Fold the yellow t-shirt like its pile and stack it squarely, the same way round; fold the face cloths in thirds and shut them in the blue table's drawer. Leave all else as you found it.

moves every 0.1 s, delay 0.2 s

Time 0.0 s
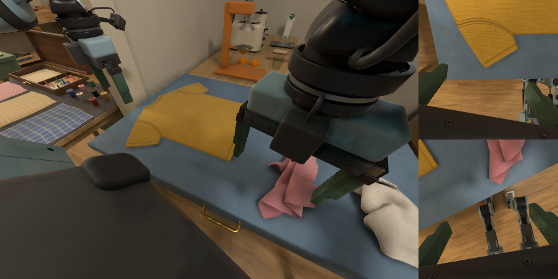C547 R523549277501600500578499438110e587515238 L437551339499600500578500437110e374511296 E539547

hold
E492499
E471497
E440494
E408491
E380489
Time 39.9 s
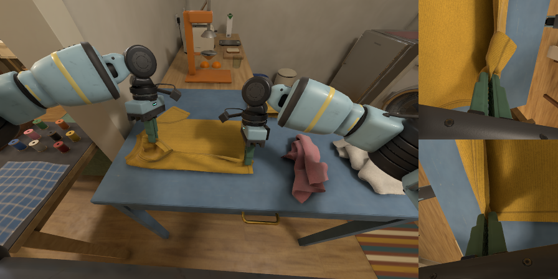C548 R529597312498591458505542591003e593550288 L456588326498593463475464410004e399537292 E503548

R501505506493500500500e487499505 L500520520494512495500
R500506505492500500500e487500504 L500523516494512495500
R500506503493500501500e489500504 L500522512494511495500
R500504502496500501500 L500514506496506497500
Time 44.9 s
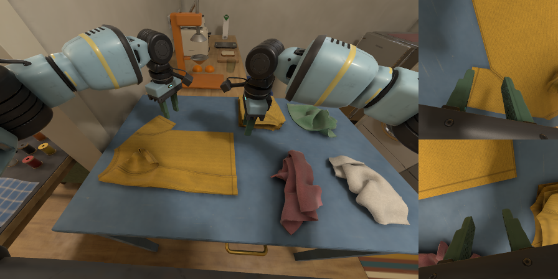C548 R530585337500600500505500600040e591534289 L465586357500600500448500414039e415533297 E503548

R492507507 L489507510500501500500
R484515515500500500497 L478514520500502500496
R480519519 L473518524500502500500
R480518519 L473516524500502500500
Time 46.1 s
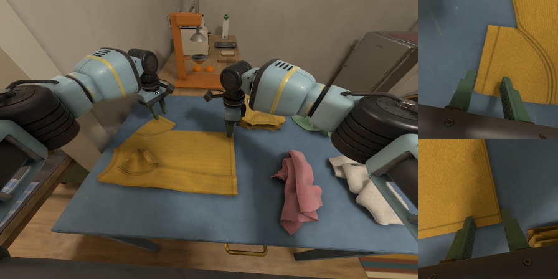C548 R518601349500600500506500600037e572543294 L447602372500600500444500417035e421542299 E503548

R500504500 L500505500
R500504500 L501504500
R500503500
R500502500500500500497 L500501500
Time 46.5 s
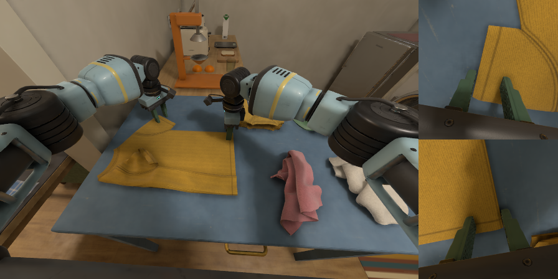C548 R518604349500600500506500600037e572546294 L447606372500600500444500417035e421545299 E503548

hold
hold
L500500500500500500497
L500500500500500500496
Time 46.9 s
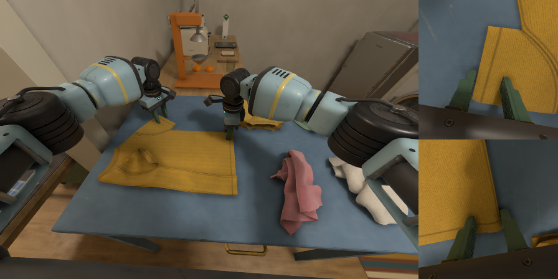C548 R518605349500600500506500600034e572546294 L447607372500600500444500417035e421545299 E503548

hold
L500500501
hold
hold
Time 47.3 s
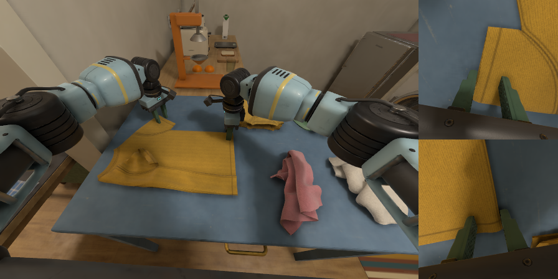C548 R518605349500600500506500600034e572546294 L447607372500600500444500417031e421545299 E503548

L500500500500500500503
L500501500
hold
R500501500500500500496 L500502500500500500495
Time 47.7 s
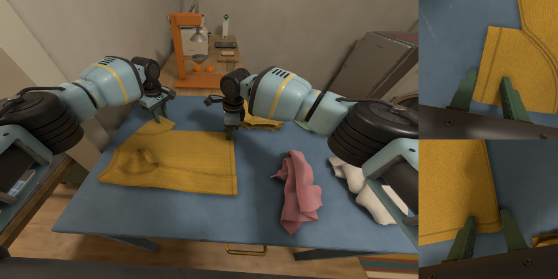C548 R518605349500600500506500600034e572546294 L447607372500600500444500417034e421545299 E503548

R500501499
R500501499501500500494 L499501499500500500494
R500501498e503496500 L499500498
R500501498500500500495 L498500498500500500495
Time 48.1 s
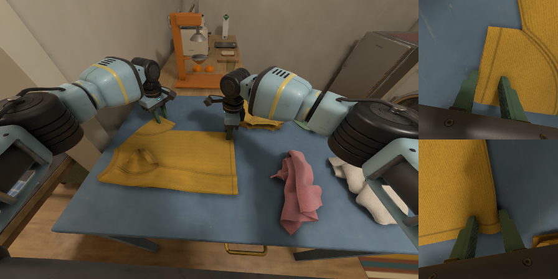C548 R518605349500600500506500600025e572546294 L447607372500600500444500417024e421545299 E503548

R500502498
R500502498500500500495 L499501498499500500495
R500501497 L499500498
R500501497500500500495 L499500498500500500496
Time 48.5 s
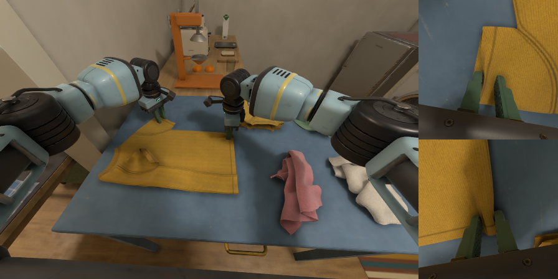C548 R517605348500600500506500600015e573545294 L447607371500600500444500417014e419545299 E503548

L499500499e495496498
R500501498500500500497 L499500499500500500497
R500501497 L498500499
L499501498
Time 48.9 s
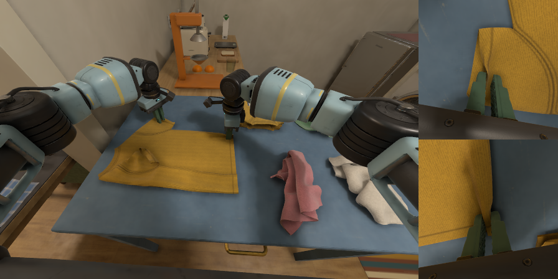C548 R517605347500600500506500600006e574545293 L446607370500600500444500417004e418545299 E503548

R500502498 L499501498500500500495
R500501497 L499501498
hold
R500501499
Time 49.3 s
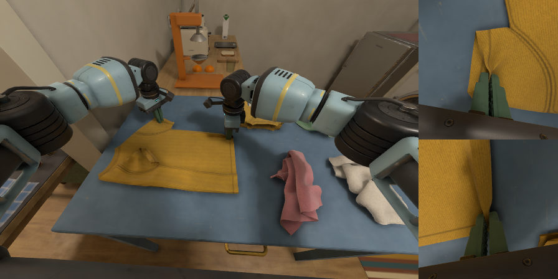C548 R517605346500600500506500600005e574545293 L446607369500600500444500417002e416544298 E503548

L500500499
R500501499
L499500500
hold
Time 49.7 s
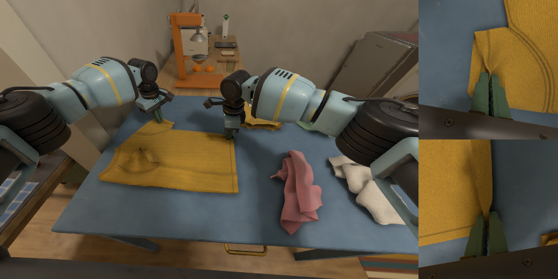C548 R517605346500600500506500600005e575545293 L446607369500600500444500417002e416544298 E503548

hold
hold
R500495499502500500500 L500489498502497500500
R500489498504500500500 L500478495504493499500
R500487497505500499500 L499475492505491499500
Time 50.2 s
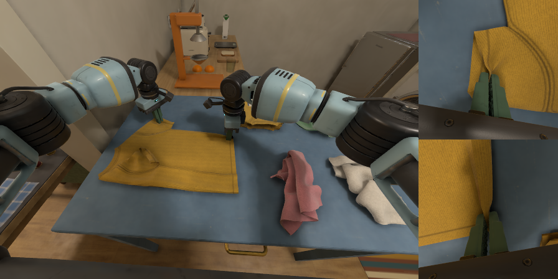C548 R517605345500600500506500600005e575545293 L445607369500600500444500417002e415544298 E503548

R500490496506500499500 L499478489506490499500
R500492495507500500500 L499481486506489498500
R500493494507500500500 L499482483506488498500
R499493492507500499500 L499484479506489498500e473489486
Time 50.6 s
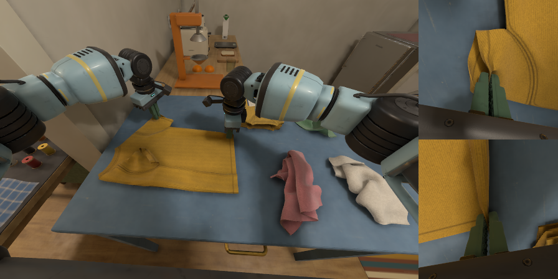C548 R517600344501600508506492600005e579542293 L445597366500600508455507411002e406539295 E503548

R499494491506500499500 L499486477506489498500
R499494490506500500500 L498488475506489497500
R500496489507500500500 L498490473506489497500
R499497488507500500500 L498493472506489497500
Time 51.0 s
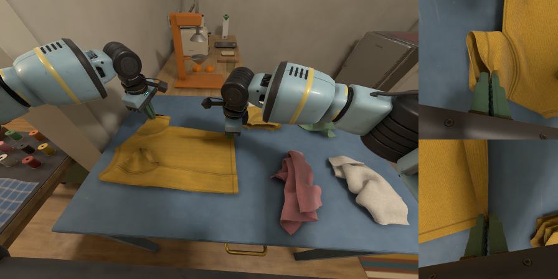C548 R517597341501598518505482598005e584540291 L445590357501598519471518406002e393535289 E503548

R499498488506500499500e508492497 L499495471506489497500
R499498488506500499500e505492498 L499497470506489496500
R499498488507500500500 L498499470506489496500
R499501487506500500500 L498502470506489496500
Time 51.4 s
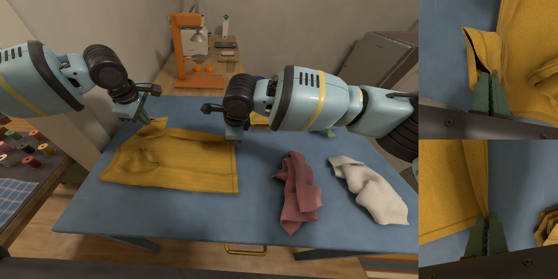C548 R517596336502596528505472596005e588538290 L444586345501596529488529405002e382535281 E503548

R499502487506500499500 L499505470506490495500
R499503488507500499500 L499508472506490495500e485503484
R499503489507500499500 L498510474506490495500
R500504490506500499500 L498511476506490495500
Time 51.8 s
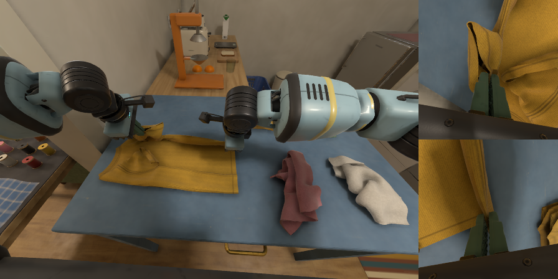C548 R517596330502592538505462592005e590537289 L443587332502592539506539408002e374536273 E503548

R500504491507500500500 L498513478506490495500
R500506492507500500500 L499516480506490494500
R500507493506500499500 L499517483506490494500
R499507495506500499500 L499517487506490494500
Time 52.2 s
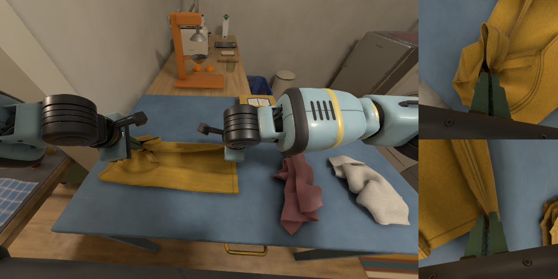C548 R516597325503588548505452588005e591537289 L443591321502588548523546414002e369539267 E503548

R499507496506500500500 L500517490505491494500
R500504497504500500500 L500511494503495496500
R500501499
hold
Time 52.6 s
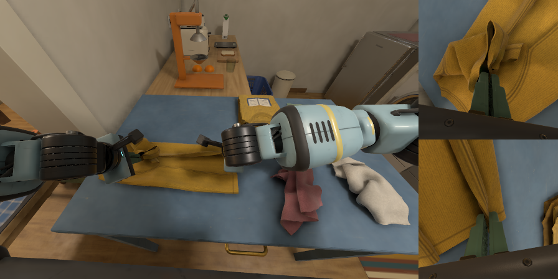C548 R516600323503583556505444583005e591540289 L443598314503583556540551423002e367544263 E503548

hold
hold
L500500496497500500500
L500500491494500500500
L501500489493500500500
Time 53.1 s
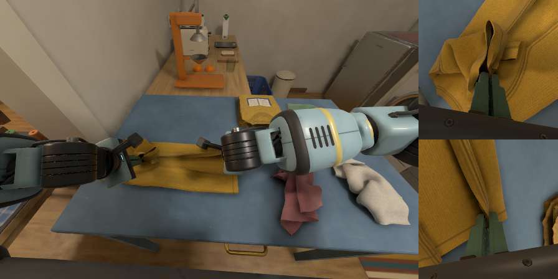C548 R516600322503582557505443582005e591540289 L442599314503582557541551424002e366545263 E503548

L501501490493500501500
L501501490492500501500
L500500490492500500500
L500500490493500500500e501494501
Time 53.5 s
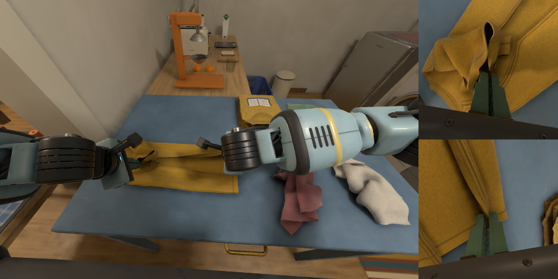C548 R516600323503582557504443582005e591540289 L443599310503587549541544420002e367544263 E503548

L500500490493500500500
L501500494
hold
hold
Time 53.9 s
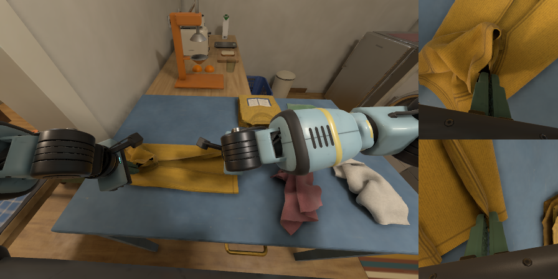C548 R516601323503582557504443582005e590540289 L443599305503592539541534415002e367542264 E503548

hold
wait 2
R500500499496500501503 L500501499496500501510
R500500499491500501508 L500502498493500501508
R500500499488500501500 L500501499493500500500
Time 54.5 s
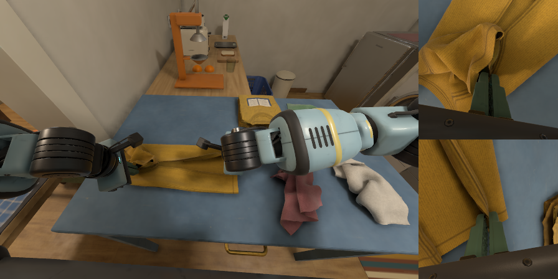C548 R516601322503583556504444582005e591540289 L443599305502593537541533415002e367542264 E503548

R500499498488500501507e499495500 L500500499493500500505
R500499498489500501500 L501500499492500500500
R500499497489500501503 L501501498492500501500
R500500492489500500500 L503501493490501501500
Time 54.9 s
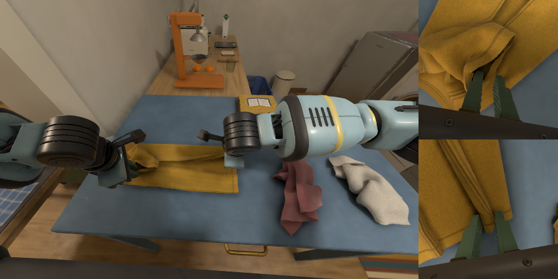C548 R516600322502591541505459591020e591539289 L443600304502596526540523412016e368541266 E503548

R499501486489500500504 L505501487487502501503
R499501483489500501500 L505501485486502501500
R499502483488500501503 L506502485487502501500
R499501483488500501500 L506502485487502501500e507497509
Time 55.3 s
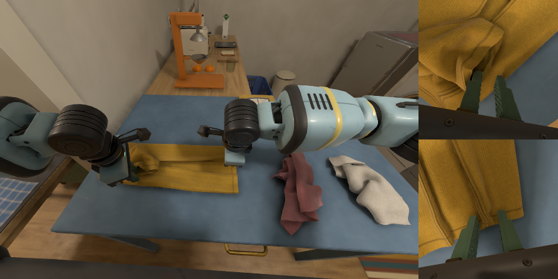C548 R516600317502597525505474597027e591539289 L444600300501600509538508408019e371541269 E503548

R500499484489500501503 L504499486487502501508
R507488490492500500500 L500487492
R515475496495500500504e513486494 L495475499499500500506
R518469498496500500500e517483492 L493470501
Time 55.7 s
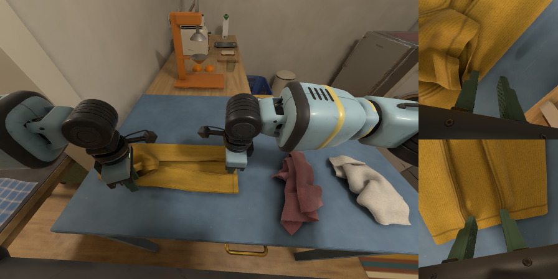C548 R516600310500600509506491599033e592540289 L446599294499600491536492407027e374540273 E503548

R518469499496500500503e515483492 L493470502501500500507
R518470499496500500500 L492470502501500500500
R517471500496500500500 L493471502502500500500
R511483500 L496483501
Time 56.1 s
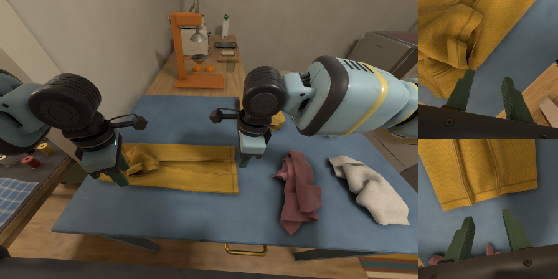C548 R524587310500600503505497600040e598534286 L443587295499600492536493407040e372535271 E503548

hold
R500500500 L499500501
hold
hold
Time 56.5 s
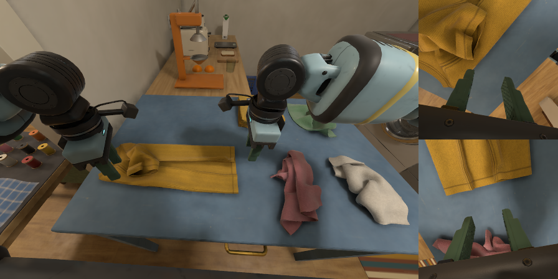C548 R528581309500600500506500600040e601531284 L442581295499600493536494407040e371533269 E503548

hold
L500502502500493500500
L499504503501485500500
L499506504501482500500
L499506504501482500500
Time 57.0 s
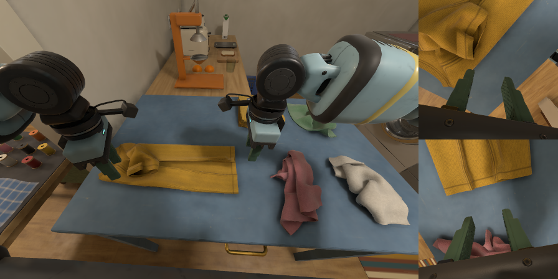C548 R528581309500600500506500600040e601531284 L442581296500600493540494408040e371533269 E503548

L499505504501482501500
L498505504501482501500
L498505504501482500500e499499499
L498504504501482500500e499499498
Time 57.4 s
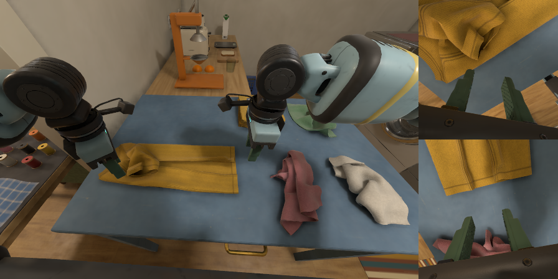C548 R528581309500600500506500600040e601531284 L441583297500600495563496423040e371534268 E503548

L499504505501482500500e500500500
L499505505500483500500e500501500
L498505504501483500500e500501499
L498505504501482501500e498500499
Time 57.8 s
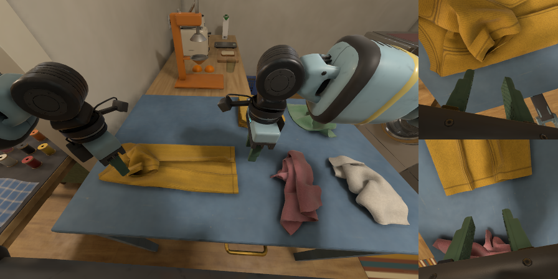C548 R528581309500600500506500600040e601531284 L441585299501600497582497443040e370534268 E503548

L498505504501482501500
L499505504501482500500
L499505504501483500500
L498505504501483501500
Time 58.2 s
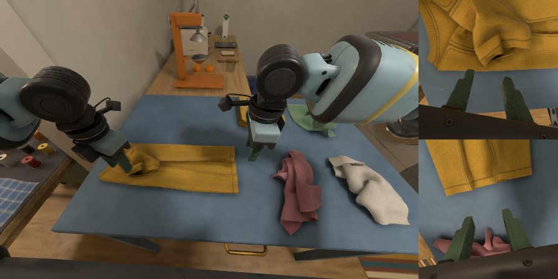C548 R528580309500600500506500600040e601531284 L440588301501600498595499467040e370534268 E503548

L498505504501482501500
L499505504501483500500
L499508502500490500500
L499512501
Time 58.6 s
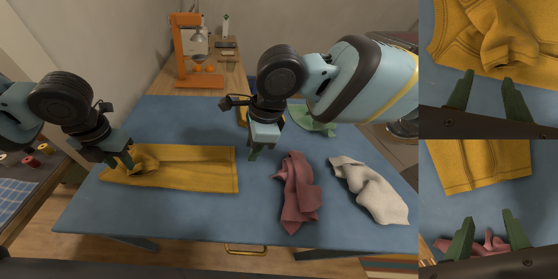C548 R528581309500600500506500600040e601531284 L439590303500600500600500491040e370535268 E503548

L500514500
L500514500
L500513500
L500513500
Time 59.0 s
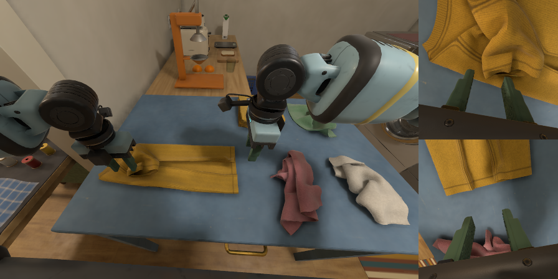C548 R528581309500600500506500600040e601531284 L439595303500600500600500503040e370537268 E503548

L500513500
L500512500
L500507501e501499501
hold
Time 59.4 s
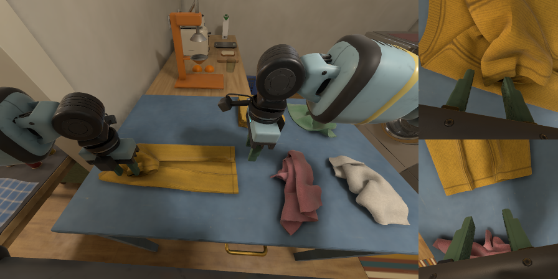C548 R528581309500600500506500600040e601531284 L439601303500600500600500503040e370540268 E503548

L500500500
hold
L500500500500500500494
L501500500
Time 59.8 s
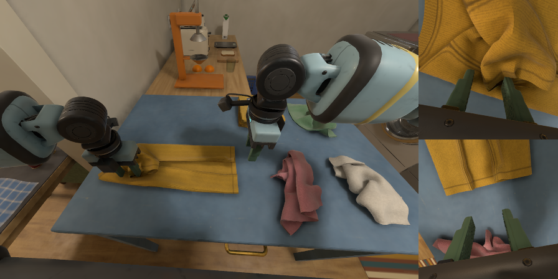C548 R528580309500600500506500600040e601531284 L439602304500600500600500503040e370540268 E503548

L501500500500500500495
L501500500
L502500500500500500494
hold
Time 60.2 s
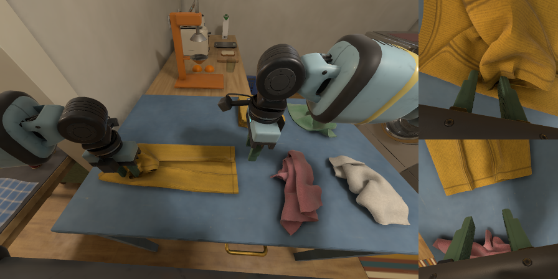C548 R528580309500600500506500600040e601531284 L439602303500600500600500503029e370540268 E503548

L501500500500500500493
L501500500
L502501500500500500495
hold
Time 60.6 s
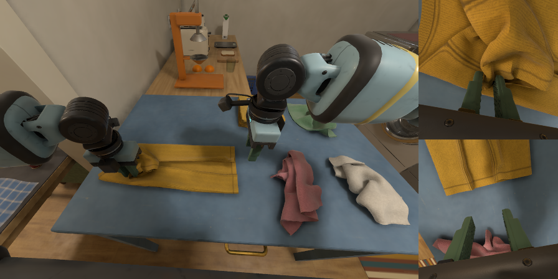C548 R528580309500600500506500600040e601531284 L440602303500600500600500503016e371540269 E503548

L501500500500500500497
L501500500
L501500500500500500495
L501500500
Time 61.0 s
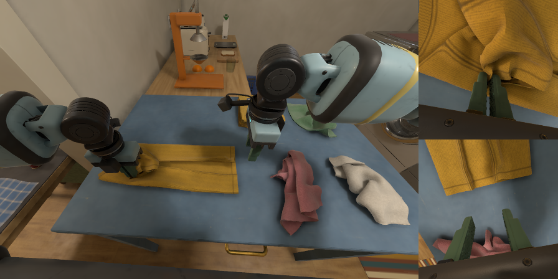C548 R528580309500600500506500600040e601531284 L440603303500600500600500503006e371540269 E503548

L502500500
hold
hold
hold
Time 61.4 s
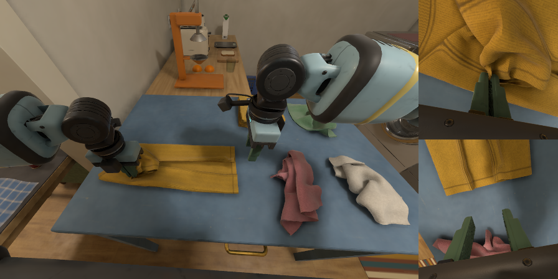C548 R528580309500600500506500600040e601531284 L441603303500600500600500503002e371540270 E503548

L499499500
L499491504
L499483509
L499479511
L499479510
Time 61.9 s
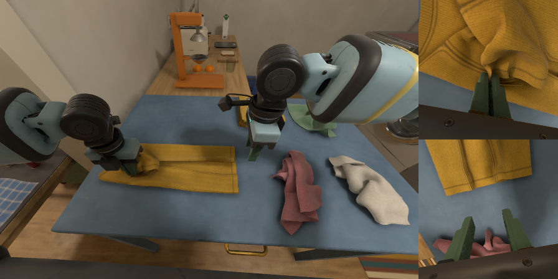C548 R528580309500600500506500600040e601531284 L441600305500600500600500503002e371539270 E503548

L499479510
L499479511
L499479511
L499480511501500500500
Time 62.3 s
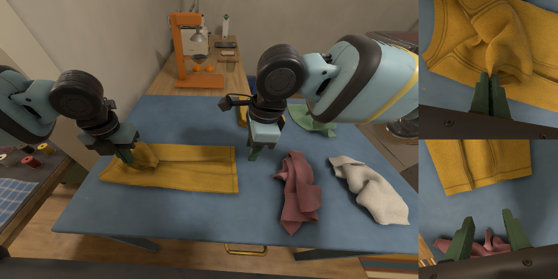C548 R528580309500600500506500600040e601531284 L440591310500600500600500503002e373536271 E503548

L500483514503500500500e504489502
L500485519506500500500
L500486520507500500500
L500487520507500499500
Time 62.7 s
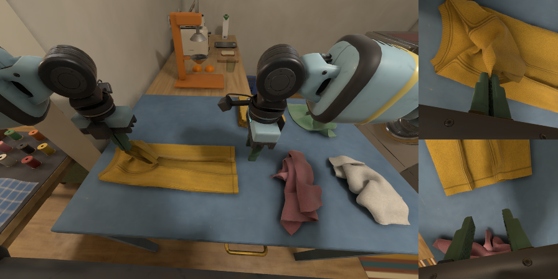C548 R528580309500600500506500600040e601531284 L440582316500600503600500503002e374532272 E503548

L499487521507500499500
L499486521507500500500
L500486520507500500500
L500486520507500500500
